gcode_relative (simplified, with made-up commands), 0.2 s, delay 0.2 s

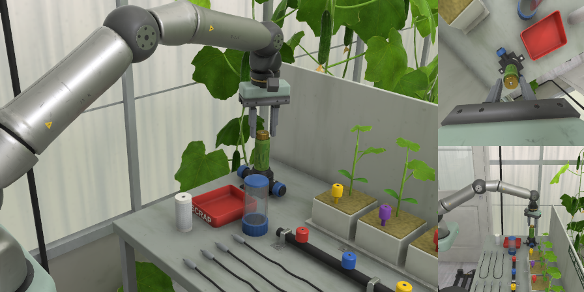R 726 32 156, 0 0 -100, -87 49 0, 38. Base. Camera -135 -781 653, 60 68 -41, 75 -66 0

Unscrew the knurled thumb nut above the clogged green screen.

G91 G1 X0.0 Y0.0 Z0.0 A0.0 B0.0 C-24.0 S38.0
